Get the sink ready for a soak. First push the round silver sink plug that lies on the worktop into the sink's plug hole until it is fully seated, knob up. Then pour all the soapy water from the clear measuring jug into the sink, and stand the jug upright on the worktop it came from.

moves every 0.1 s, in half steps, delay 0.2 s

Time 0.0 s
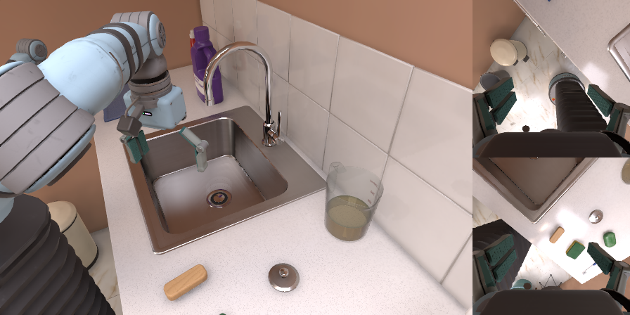C539 R463590365500600500594500465120e455531306 L343630483500600500594500465120e323592429

hold
R503502499500502500500
R517510496500508496500
R540522492498522488500
R565538487497536481500
R588554484497552475500
R604566481500566468500
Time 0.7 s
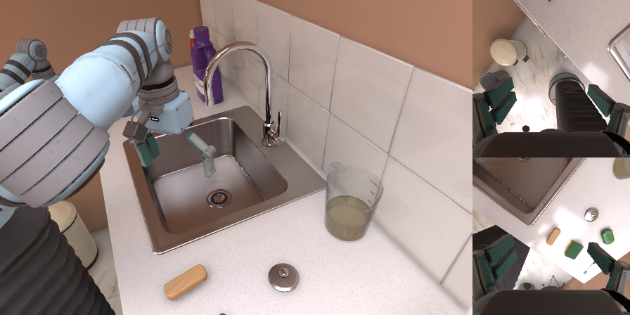C539 R471595364507600498587493451120e459538305 L343630483500600500594500465120e323591429

R612578478503578460500
R608582477507588455500
R595582473513592451500
R580580472516594450500e512630507
R563576471520590450500e501616513
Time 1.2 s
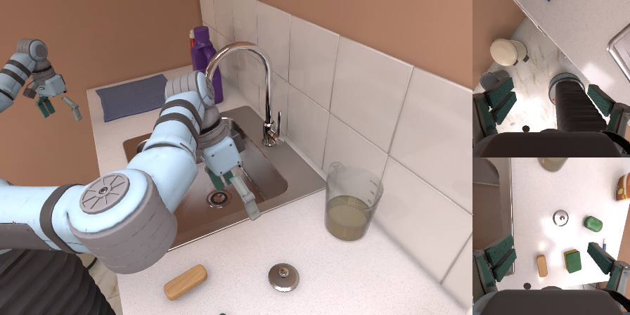C539 R498615358533593488528478407120e468567306 L343630483500600500594500465120e323591429

R544568470519580454500e491602512
R526556474516568459500
R513538479513552468500
R503526486509534478500
R499512493504516489500
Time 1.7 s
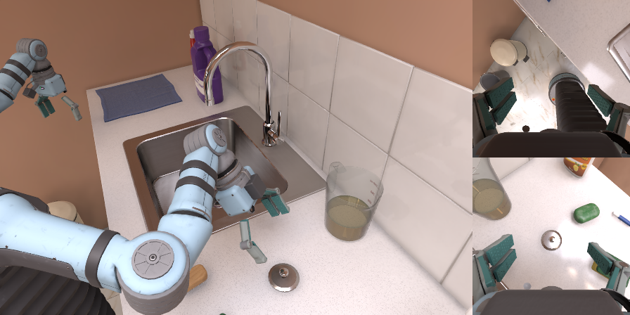C539 R509632351551581472457496410120e466593309 L343630483500600500594500465120e323591429

R499504497
hold
hold
R501502498500500500460
R503512497500500500460
R509526493500498500460
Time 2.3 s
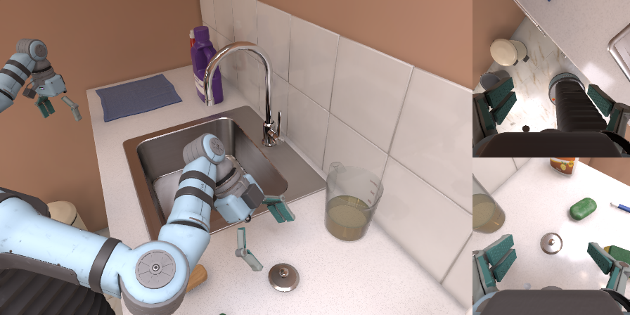C539 R509633350553579469450500413120e466595309 L343630483500600500594500465120e323591429

R514548491500498500460
R517562490500500500460
R514558493501500498471
R509548495
R503534499
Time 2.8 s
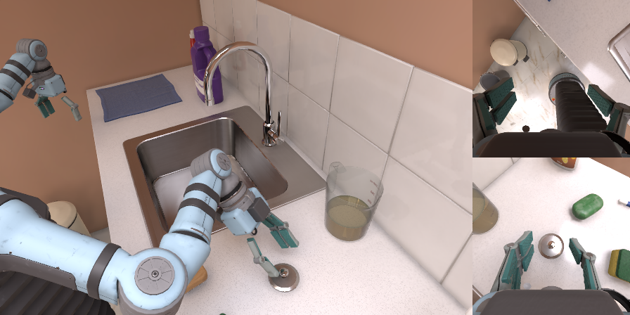C539 R512644348553579469450499413048e463601308 L343630483500600500594500465120e323591429

R500524500
R500510500
R500504500
hold
hold
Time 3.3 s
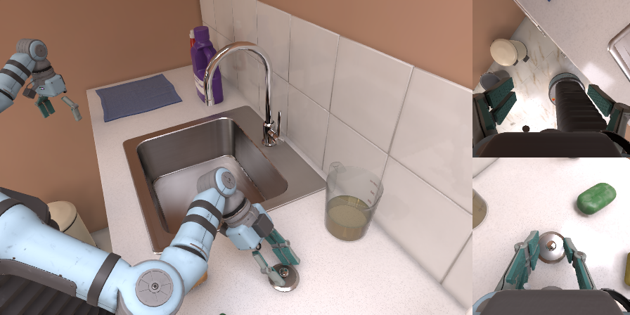C539 R513651347554579470451500413044e461605308 L343630483500600500594500465120e323591429

R500498500500500500460
R498498499500500500460
R498500499500500500460
R500500500500500500468
hold
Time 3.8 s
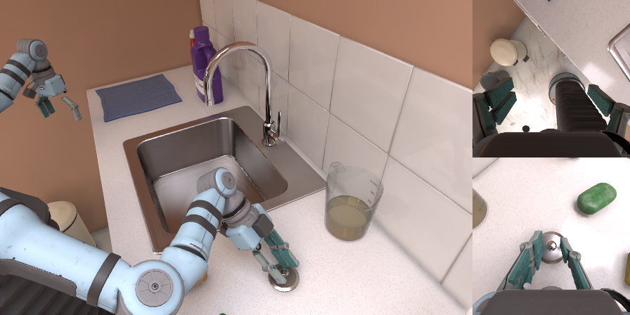C539 R513651347554579470451500413020e461605308 L343630483500600500594500465120e323591429

hold
R500498500
R500486500
R500472500
R498464499
R498464499
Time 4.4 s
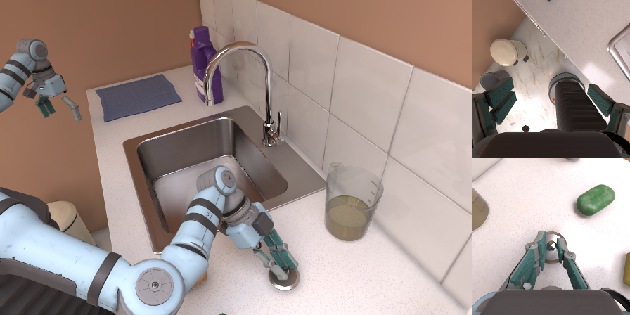C539 R513649348554579470451500413019e462603308 L343630483500600500594500465120e323591429

R501478498
hold
R500500500
hold
R499498502
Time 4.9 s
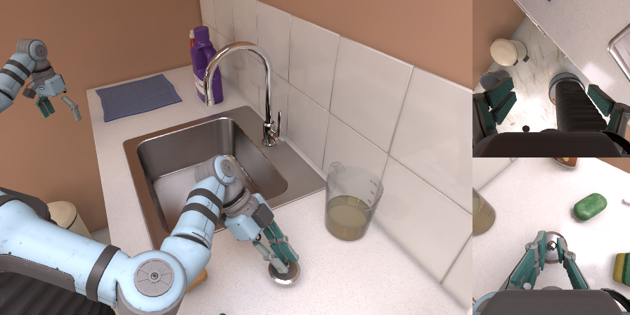C539 R513644347554579470451500413019e464599307 L343630483500600500594500465120e323591429

R497498512500494500500
R491496527500488500500
R485496548500480500500
R481494568500472500500
R478492582500466500500
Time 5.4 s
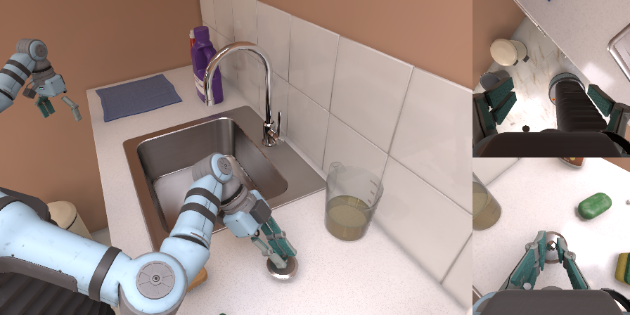C539 R512643353556579474458500409019e463604310 L343630483500600500594500465120e323591429

R474492591501462498500
R472494592501462498500
R468494595501462498500
R468496595501462498500
R467500594502462501500
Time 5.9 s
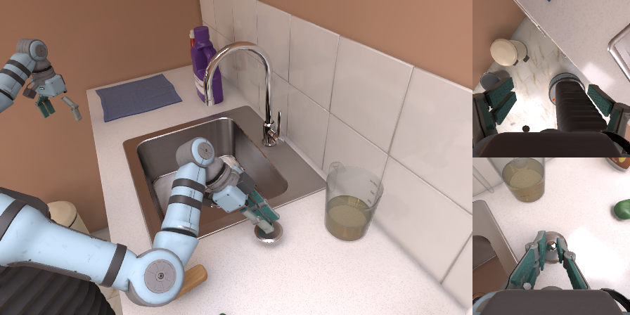C539 R505641376561579493490499401019e455618326 L343630483500600500594500465120e323591429

R463504597502462501500
R462508595503462499500
R462512595503462499500
R462518590502462501500
R460526590502460501500
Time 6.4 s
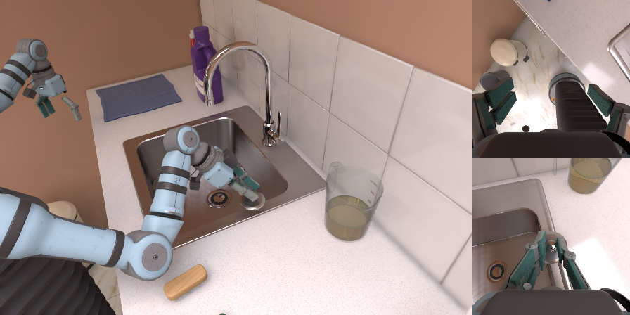C539 R496643401560579514523499403019e445626343 L343630483500600500594500465120e323591429

R460534585503460499500
R463540578503462499500
R462544573502462501500
R464550569502462501500
R464558569502462501500
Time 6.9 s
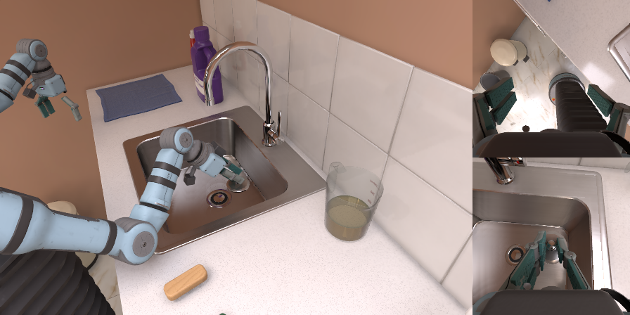C539 R486652424552579533554499416019e435630354 L343630483500600500594500465120e323591429

R466562564502462501500
R467564560502462501500
R468564554502464501500
R471560545502468501500
R480548535502476501500
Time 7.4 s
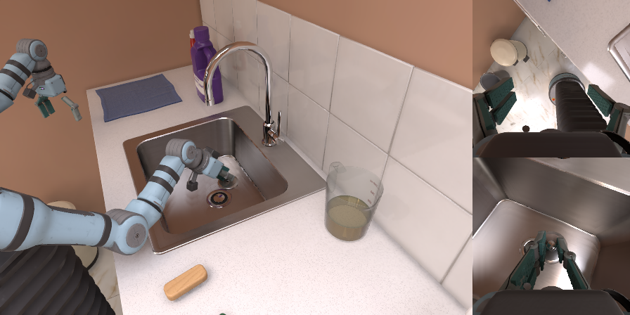C539 R478668441538579548579499439019e429630360 L343630483500600500594500465120e323591429

R487532521501484503500
R493516508501492503500
hold
hold
hold
